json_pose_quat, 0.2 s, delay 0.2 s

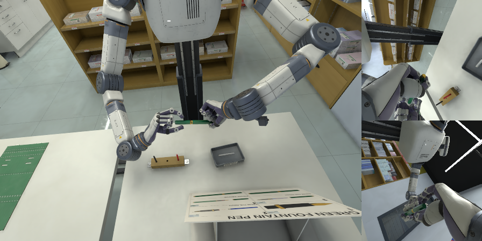R 433 -49 236, -6 99 -14, -55 9 83, 29, tips 15 25 124, 24 69 125, 6 69 125, -10 41 65, -22 40 59. L 439 43 209, 13 -65 -75, 99 1 16, 0, tips 36 -57 108, 21 -41 63, 5 -40 64, -10 -37 59, -22 -37 55. Base. Camera 863 4 755, -64 -7 -76, 2 99 -11
{"right": {"position": [0.433, -0.049, 0.236], "rotation": [0.167, -0.236, 0.719, 0.633], "gripper": 0.029, "thumb": [0.015, 0.025, 0.124], "index": [0.024, 0.069, 0.125], "middle": [0.006, 0.069, 0.125], "ring": [-0.010, 0.041, 0.065], "little": [-0.022, 0.040, 0.059]}, "left": {"position": [0.439, 0.043, 0.209], "rotation": [0.299, 0.677, 0.646, -0.188], "gripper": 0.000, "thumb": [0.036, -0.057, 0.108], "index": [0.021, -0.041, 0.063], "middle": [0.005, -0.040, 0.064], "ring": [-0.010, -0.037, 0.059], "little": [-0.022, -0.037, 0.055]}, "base": [0.000, 0.000, 0.000]}

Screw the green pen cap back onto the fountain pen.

{"right": {"rotation": [0.427, -0.547, 0.540, 0.477], "ring": [-0.010, 0.040, 0.066], "little": [-0.021, 0.040, 0.059]}, "left": {"position": [0.439, 0.043, 0.210], "thumb": [0.029, -0.081, 0.079], "index": [0.020, -0.039, 0.064], "ring": [-0.010, -0.038, 0.059], "little": [-0.022, -0.038, 0.054]}}
